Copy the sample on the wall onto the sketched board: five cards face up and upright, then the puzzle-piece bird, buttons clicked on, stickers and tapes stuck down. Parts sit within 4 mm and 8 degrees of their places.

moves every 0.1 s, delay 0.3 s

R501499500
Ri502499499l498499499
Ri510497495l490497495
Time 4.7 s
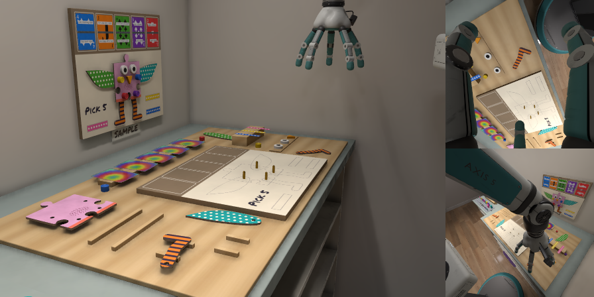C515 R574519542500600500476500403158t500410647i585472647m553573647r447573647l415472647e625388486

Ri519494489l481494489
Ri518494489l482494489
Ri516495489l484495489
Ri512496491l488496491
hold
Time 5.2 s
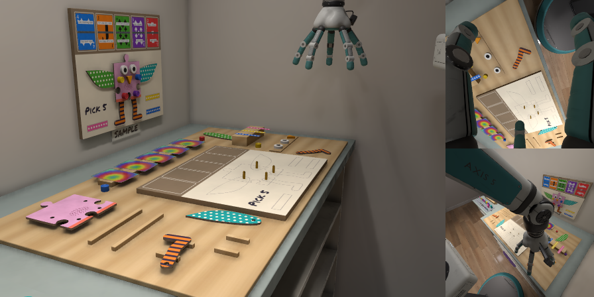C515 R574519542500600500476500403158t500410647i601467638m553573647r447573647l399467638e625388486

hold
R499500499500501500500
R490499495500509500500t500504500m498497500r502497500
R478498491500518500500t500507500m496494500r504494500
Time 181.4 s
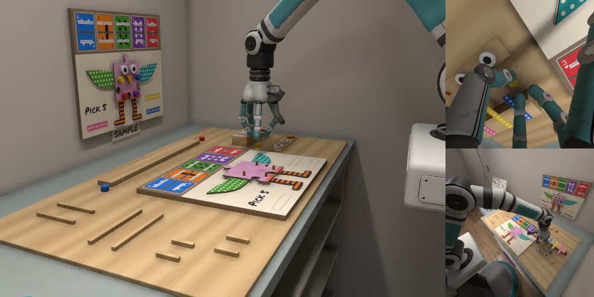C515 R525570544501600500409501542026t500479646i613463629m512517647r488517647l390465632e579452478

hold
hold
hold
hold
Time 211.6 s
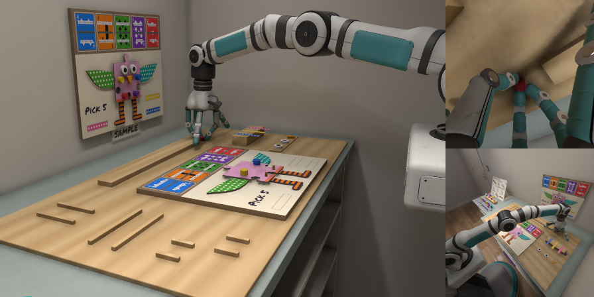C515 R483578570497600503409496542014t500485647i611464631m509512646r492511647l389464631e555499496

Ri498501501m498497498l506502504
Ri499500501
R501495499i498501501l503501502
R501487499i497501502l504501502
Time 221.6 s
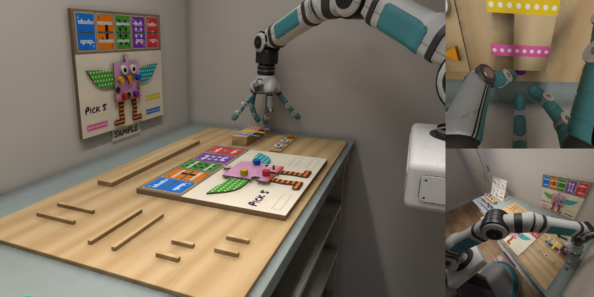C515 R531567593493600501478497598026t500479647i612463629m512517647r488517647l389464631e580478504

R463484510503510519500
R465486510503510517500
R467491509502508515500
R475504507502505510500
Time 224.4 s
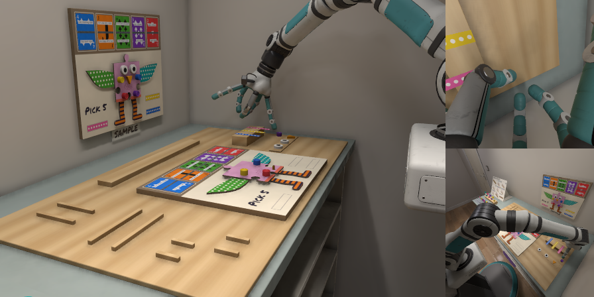C515 R516561595455588514505487599026t500479647i612463629m512517647r488517647l389463630e585468500

hold
R508500497497506495500t500499500m501501500
R516501495493513489500t500498500r499501500
R523503494490519484500
R529506493488524480500m501501500
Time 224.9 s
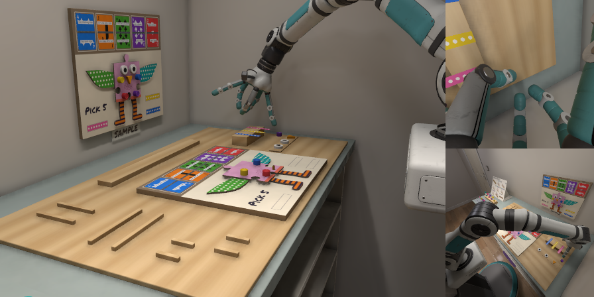C515 R517560594456589514506488599026t500479647i612463629m512517647r488517647l389464631e585467499

R533507492488527479500
R533508491489527482500
R531511491492527489500
R529512492496526494500
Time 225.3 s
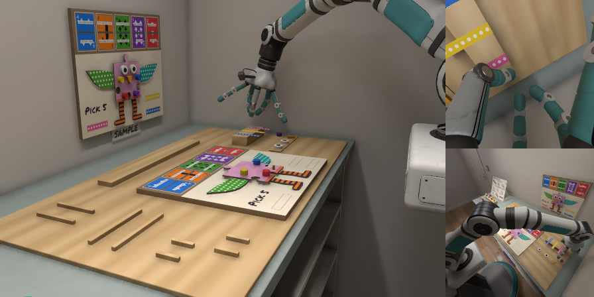C515 R528563592484598508535498594029t500477647i612463629m513518647r487518647l389464631e582470500

R523510493498521498500
R516508494500516500500
R509504495500509500500
hold
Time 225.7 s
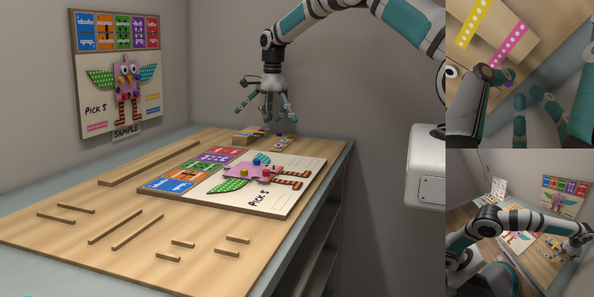C515 R542568588500600500569500573030t500477647i612463629m514519647r487518647l389464631e584471501

hold
hold
R502501498500508500500t500502500m499499500r501499500l498500498
R503503497500517500500
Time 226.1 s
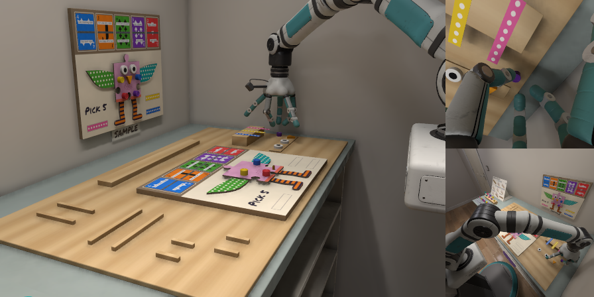C515 R545570587500600500576500565030t500477647i612463629m514519647r487518647l389464631e585469501

R503504496500524500500
R503506495500528500500
R503510496500521500500l498499498
R502512498500510500500
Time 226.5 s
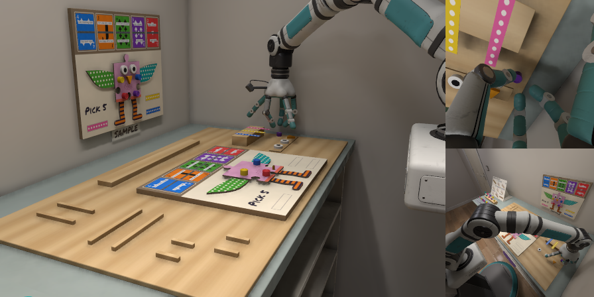C515 R546571586500600500589500545027t500479647i612463629m513518647r487517647l390465632e585469501

R501511499
R500508499501501500500l496499496
R500504499
hold
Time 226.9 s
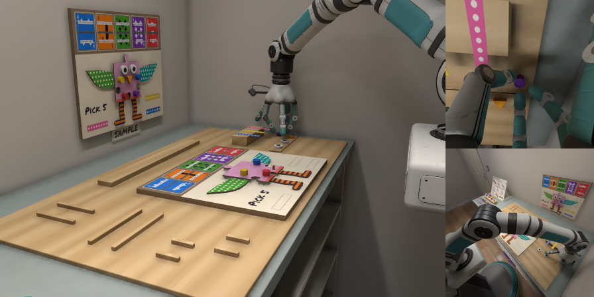C515 R547576585500600499596500526027t500479647i612463629m513518647r488517647l390464632e585471502

hold
Rl496498496
Rt500502500m499498500r502498500l497499497
Rt500506500m497495500r503495500l498499498
Rm497495500r503495500
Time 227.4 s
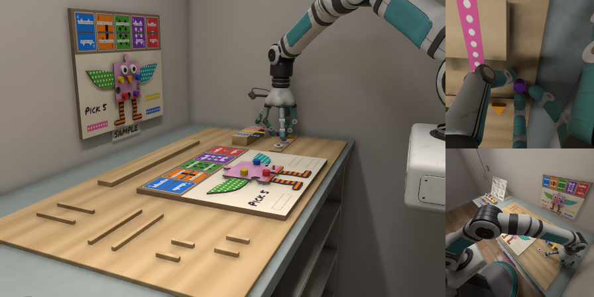C515 R546578586500600500597500526027t500479647i612463629m513518647r488517647l390465632e585471502

Rt500506499m496495499r504495499
Rt500506499m496495499r504495499
Rt500501499m498497499r501499499
Rt500503498i499500501m498497498r502496498
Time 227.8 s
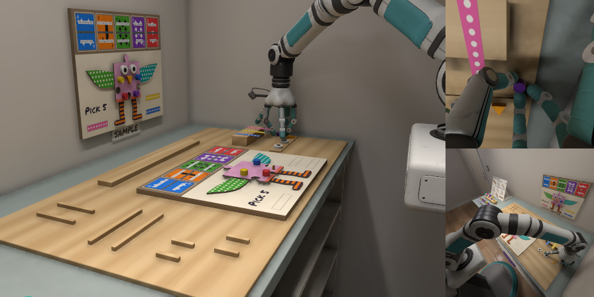C515 R546578586500600500597500526017t500484647i612463629m510514647r490513647l388464630e585471502

Rt500507496i495502504m496495496r504494496l503501502
Rt500508496i494502505l507502506
Ri494502505l508502507
Ri494502505l506502504
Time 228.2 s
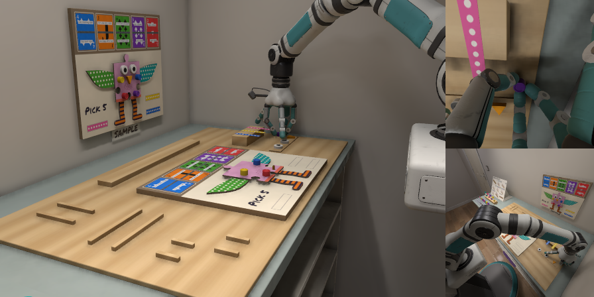C515 R546578586500600500597500526015t500485647i612463630m509512647r491512647l388464630e585471502

Ri494502505l504501503
Ri494502504l504501503
R501498499i494502504l506502504
R501490499i494502504l503501502
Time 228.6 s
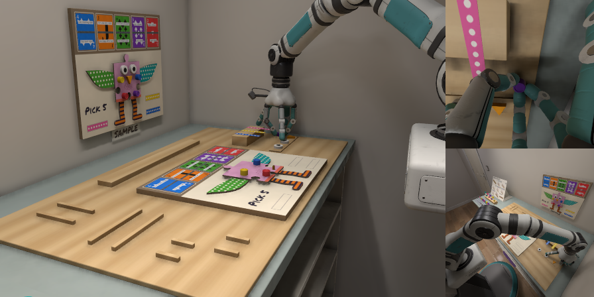C515 R546578585500600500597500526014t500485647i605466636m509512646r491512647l397466638e585471502

R501482499i493502504
R500479498i493502504l502501501
R500480496i494502503
R499482490i495502503l503501502
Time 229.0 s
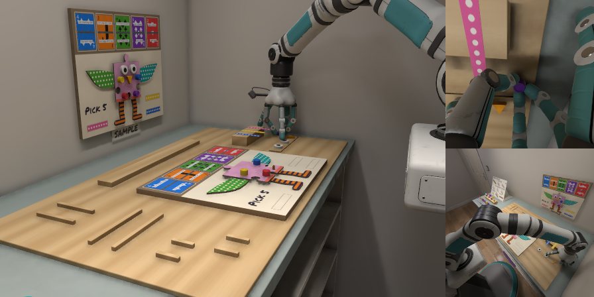C515 R547575586500600500597500526014t500485647i597468641m509512646r491512647l401468641e585469501

R498486482l503501502
R495491467500498500500
R492496452500496500500
R491498444500493500500
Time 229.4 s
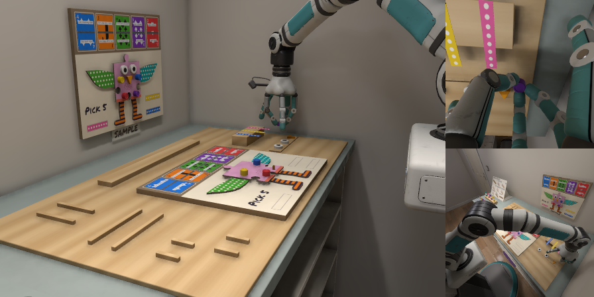C515 R546567583500600500597500526014t500485647i590470645m509512646r491512647l403469642e586463496

R491499442499491500500
R491499442499490500500
R491499442500489500500
R492499443500489500500
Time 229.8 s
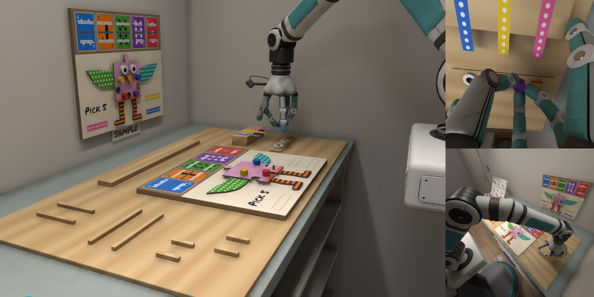C515 R543566562500600501594500534014t500485647i589471645m509512646r491512647l405469643e587451483

R492499443499489500500
R492499443499489500500
R491499443499489500500
R491499443499489500500
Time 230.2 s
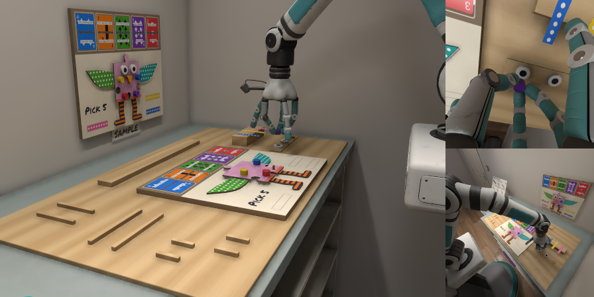C515 R538566536500600501587499549014t500485647i589471646m509512646r491512647l405469643e588442469

R492499443499490500500
R492499443499490500500
R491499444499489500500m498496498r505494496
R492499448499490500500
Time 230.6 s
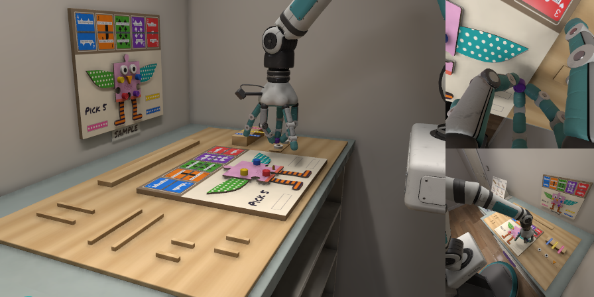C515 R534566511500600501578499563014t500485647i589471646m509512646r491512647l405469643e591437456

R494500455499492500500
R497505471499495501500
R499509486499497501500
R500507496
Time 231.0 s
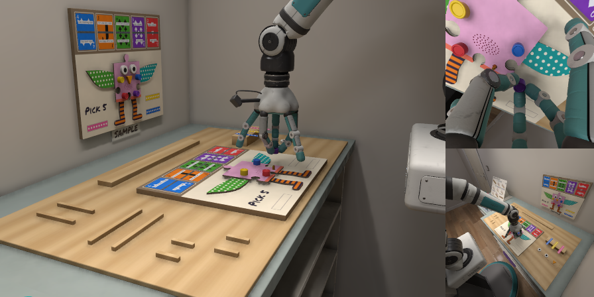C515 R530566487501600501567499574014t500485647i589471646m509512647r491512647l405469643e594434447

R500502500
hold
hold
hold
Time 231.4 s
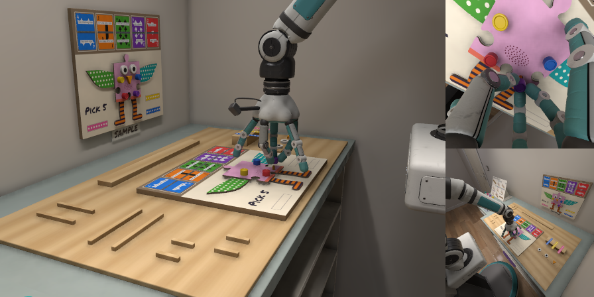C515 R529569481500600500564500577014t500485647i589471646m510512647r491512647l405469643e593434446

hold
R501499501
R502500502
hold
Rm496496498r503494497
R501499500
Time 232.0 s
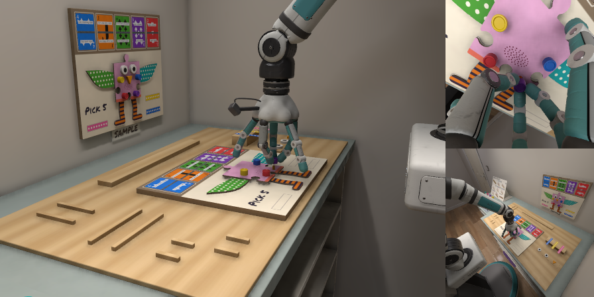C515 R529569481500600500564500577014t500485647i589471646m510512647r491512647l405469643e593434447

hold
R501500500
R501503500
R501505499
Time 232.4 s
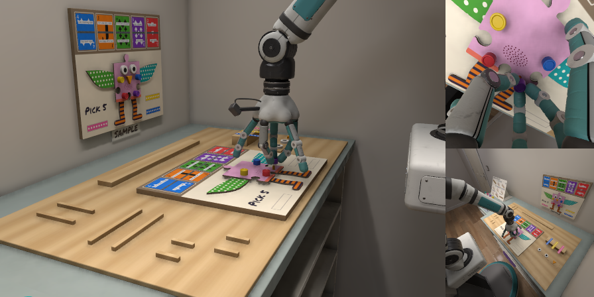C515 R529569481500600500564500577014t500485647i589471646m509512647r491512647l405469643e593434447

R501505499
R501504500
hold
hold
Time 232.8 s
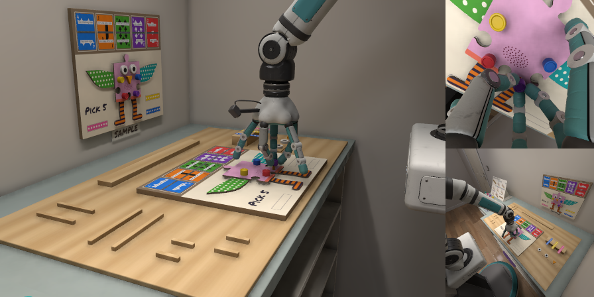C515 R529571481500600500564500577014t500485647i589471646m509512647r491512647l405469643e591435447

hold
R501500500t500504498m498498498r502497498
R501501500t500500499m500499500r500499500
R501501500t500499500m500501500r500501500
Rm501501500r499501500
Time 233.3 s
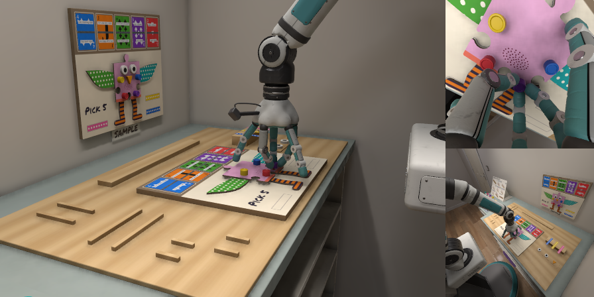C515 R529572481500600500564500577014t500485647i589471646m509512647r491512647l405469643e591435448

Rt500499500
R501498500t500499500m501501500r499501500
R501491500t500495500i502499499m503504500r497504500l499500499
R501484500t500494500i512496493m503505500r497505500l491497494
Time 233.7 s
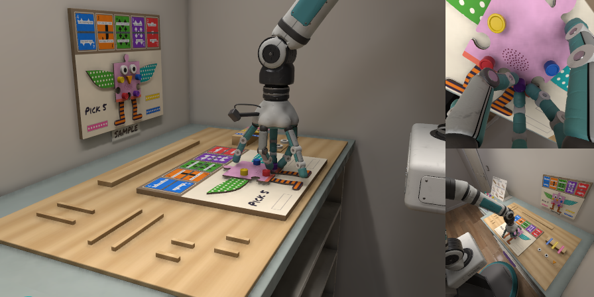C515 R529572481500600500564500577017t500484647i589471646m510513647r490513647l405469643e590435448

R501488501i513496492l489496493
Ri513496492l489496492
Ri512496491l493498494
R501499500i511497491r500500499
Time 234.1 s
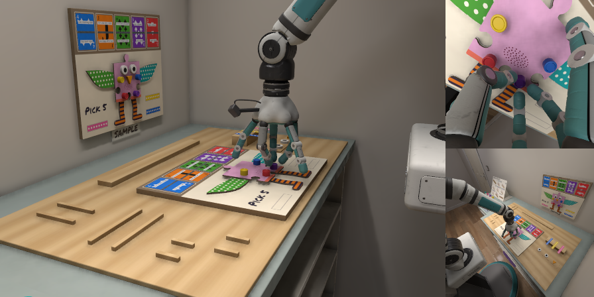C515 R529568481500600500564500577026t500479647i595469642m512517647r487517647l401468640e593434446

R500499499t500502500i508497493m498497499r502497499l492498493
R494499496t500505500m496495500r504495500
R487499492t500505500i502499498r503496500
R482498489t500505500m497495500r503496500
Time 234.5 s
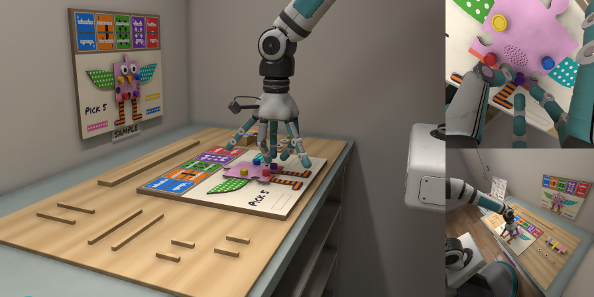C515 R529568481500600500564500577029t500477647i610465632m513518647r487518647l395466636e593434446

R479499487t500505500m496495500r504495500
R477500486t500505500m496495499l498499498
R477500486t500505499m496495499r504495499
R480501488t500505500m496495499r504495499
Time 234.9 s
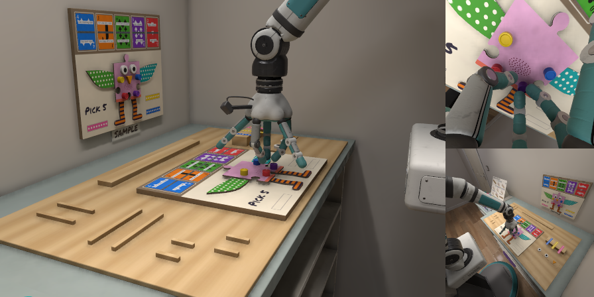C515 R522567477500600500564500577017t500483647i613463629m509513647r490513647l389464631e589435446

R485502491t500505500m497495500r504495499
R493507495t500504500m496494502r505495502
R499511499t500505500m495495501r505495501
R501513501t500503499i499500501m495496497r505496498
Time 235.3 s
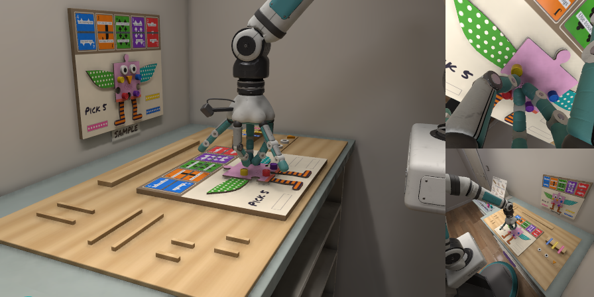C515 R512568471501600500564500577005t500490647i613463629m506508647r493508647l388464630e583437446

R501517500t500506497i495502505m493494496r506495495l502501502
R501518499500500500500t500507496i494502505m493494496r507495495l505502505
R501516499i494502505l507502506
R501505499i494502505l507502506
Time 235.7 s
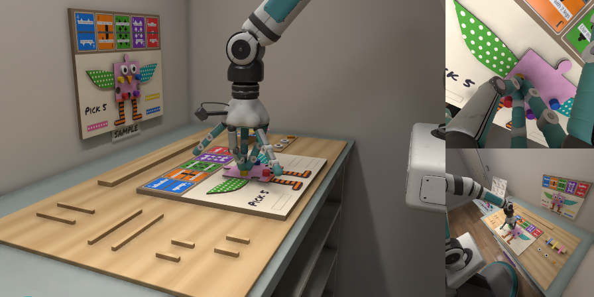C515 R511570470500600500564500577000t500492648i612463629m506504650r494505650l388464630e581438446

R503495499i494502505
R513493498i494502505l504501503
R525494498r507495496
R530497497i499501501
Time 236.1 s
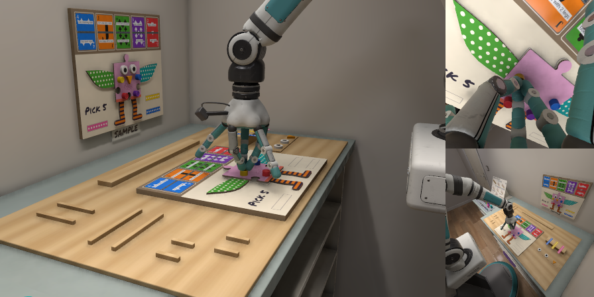C515 R511569470500600501564500577000t500493647i605466636m505504650r493505649l395466636e583438445

R528501497i501500499l501500501
R517507499
R506512500
R501514500t500504498i503499497m494496497r506497497l499500499
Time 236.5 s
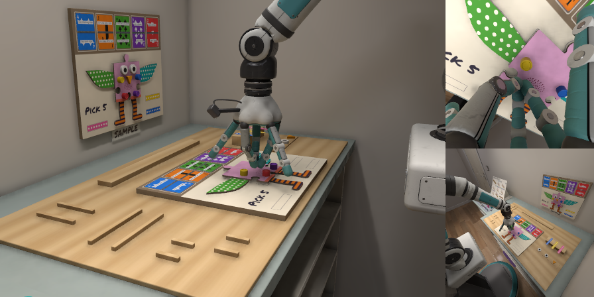C515 R521568469500600500564500577000t500493647i601467639m506504650r493504649l398467638e591434443

R501517500t500505497i506498496m493495496r506496496l497499497
R500518499t500506497i505498496m493494496l497499498
R500515499i504499497r507495496l497499498
R501505499
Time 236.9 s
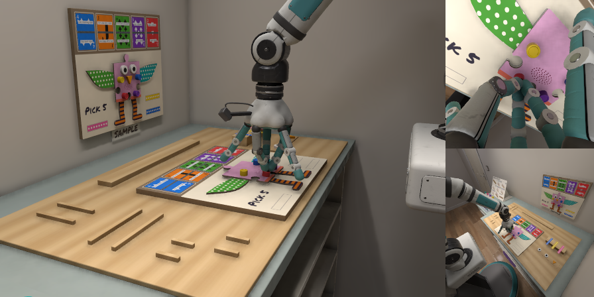C515 R524570469499600501564500577000t500494646i599468641m506504650r494504649l400467640e590434444

R502495501t500505497i502499499l499500499
R506492512
R511494523
R513498528l503501502
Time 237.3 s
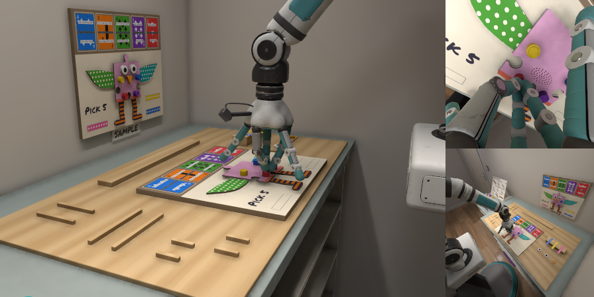C515 R524569469500600501564500577000t500493647i600468640m506503650r494504649l397466638e591434443

R513502526i499500500l504501502
R508508516l504501502
R503512505i498501501l503501502
R501514500t500504498i496502502m494497497r506497498l504501502
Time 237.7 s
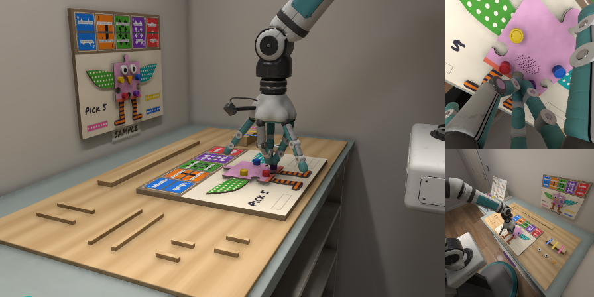C515 R528568478500600500564500577000t500493647i602467639m506503650r494504649l399467639e593434446

R501517499i497501502m495498498l501500500
R501518499t500507496m493495496r508496497
R500516499i498501501l499500500
R500506499i497501501r507497497l501501501
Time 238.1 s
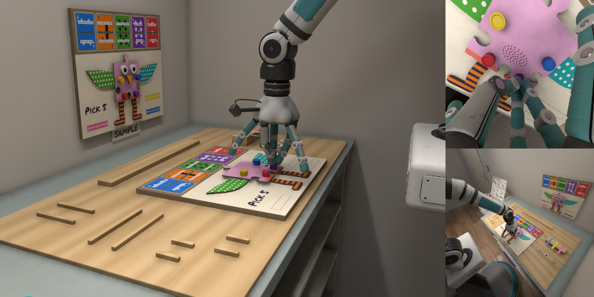C515 R529570481500600501564500577000t500492647i598468640m506503650r493502648l404469642e592434447

R499496501i497501501l502501502
R491493508l503501501
R483494515i499500501
R480498518
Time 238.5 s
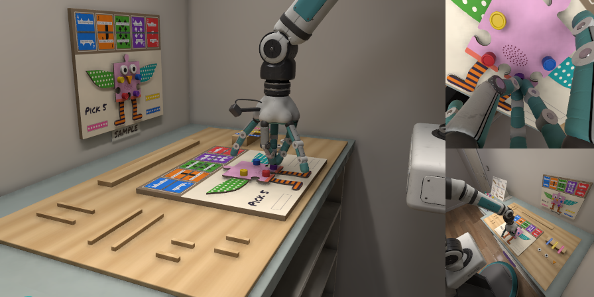C515 R529569481500600500564500577000t500492647i595469642m506503650r494502649l404469642e592435447

R482502518
R489507511
R497512503
R501514500
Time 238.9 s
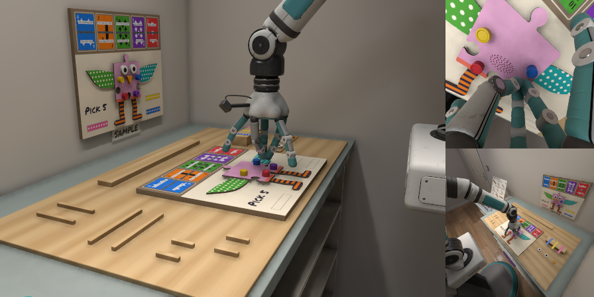C515 R522568487500600500564500577000t500493647i594469643m506503650r494503649l407470643e586437451

R501517499i502499499r507497497l498499499
R501517499i501500499r508496496
R501515499l499500500
R501505499i499500500l501500501
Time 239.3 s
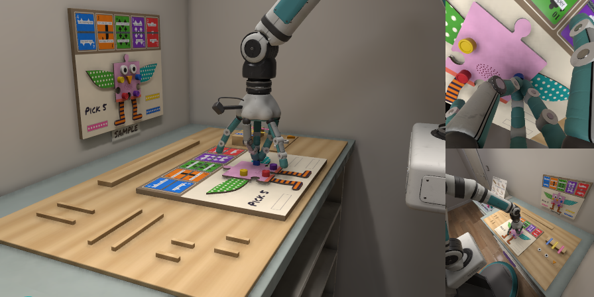C515 R520570490500600501564500577000t500493647i594469643m505503650r493503649l407470643e584438452

R501495499
R501493499i499500501
R501495499r507496496
hold
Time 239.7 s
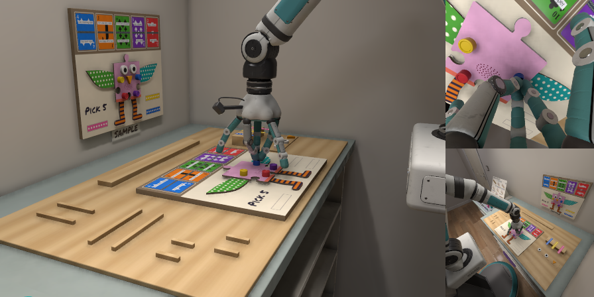C515 R520569490500600500564500577000t500493647i594469642m506503650r493503649l405469642e585438452

hold
R503495504500496500500t500506497
R506492511500489500500t500501498i505499497m496499498r504500498l495499497
R510494523500476500500t500493499i513496492m502507498r498508498l487496491
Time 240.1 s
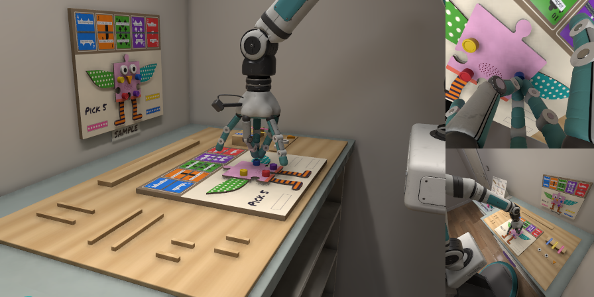C515 R520568489500600500564500577000t500493647i593469643m506503650r494503649l406469643e586437451

R514497533500465500500t500487500i515495490m506513497r495513498l485495490
R516499538500461500500t500487501i512496491m507513498r495512499l486495489
R517500538500460500500t500492501i507498494m505509499r495509500
R517500538500459500500i504499496r497504500
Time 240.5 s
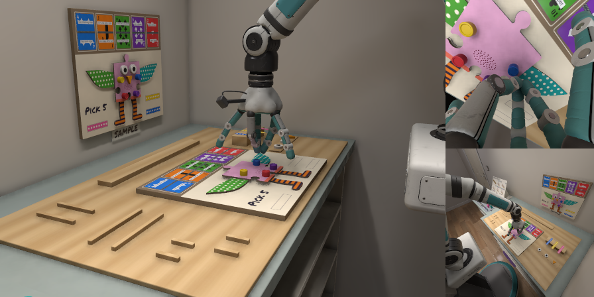C515 R523566496500600500541500591003t500490645i602467638m507506649r493506647l399467638e587437454

R517500539500458500500i504499496
R517500539500458500500l497500498
R517500539501458500500i502499498
R517499539501458500500l496499496
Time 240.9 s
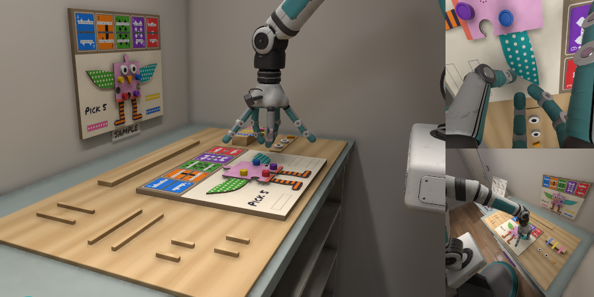C515 R530566514500600500481500598025t500479647i609464632m512516647r488517647l391464633e588439461

R517499539500458500500i503499498l498499498
R517499539500458500500i504499496
R517499539501458500500
R516500538501458500500
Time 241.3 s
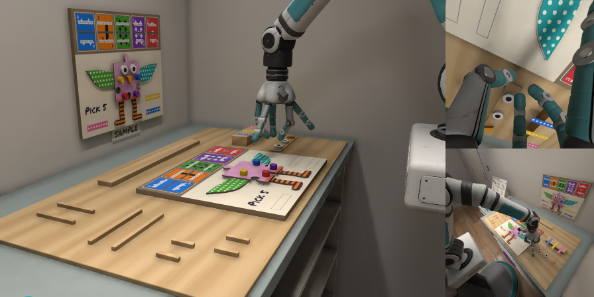C515 R537566531500600500426500567026t500479647i609464633m512517647r488517647l388464630e588442469

R516500539501457500500
R517499540501456500500
R518499540501456500500
R518500540500457500500
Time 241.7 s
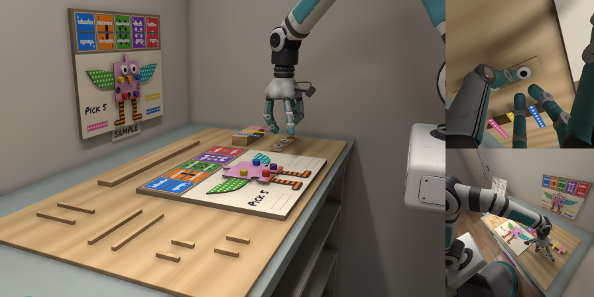C515 R544566549500600499400500508026t500479647i613463629m512517647r488517647l387463629e589447478

R515500536500466500500
R512501529501479500500
R508506517501490500500
R504512507
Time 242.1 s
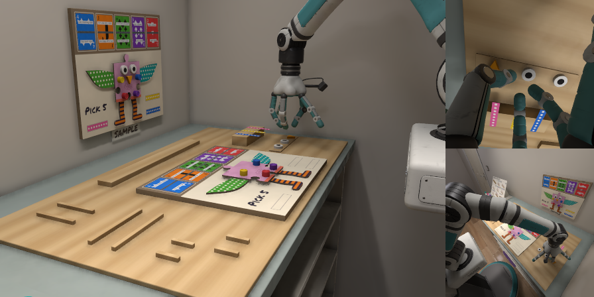C515 R552566567500600499416499446026t500479647i613463629m512517647r488517647l387463629e590454489

R501510501501499500500
hold
hold
hold
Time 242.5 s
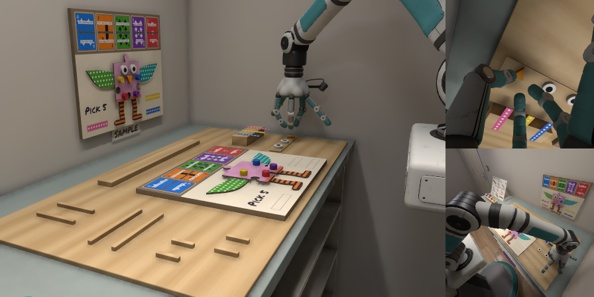C515 R554570574500600499424500435026t500479647i613463629m512517647r488517647l387463629e590458493

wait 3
R500499498
hold
hold
R500507499500504500500
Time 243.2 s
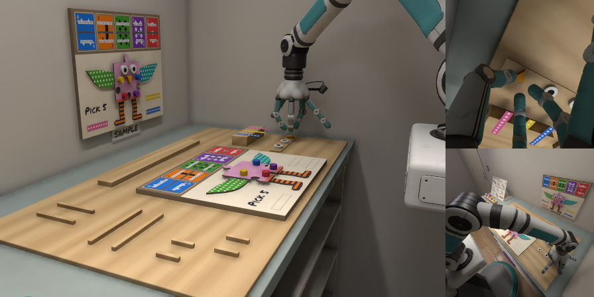C515 R554570574500600500424500435026t500479647i613463629m512517647r488517647l387463629e590457492

R499515499500506500500
R499515499500504500500
R501511499
R501505499
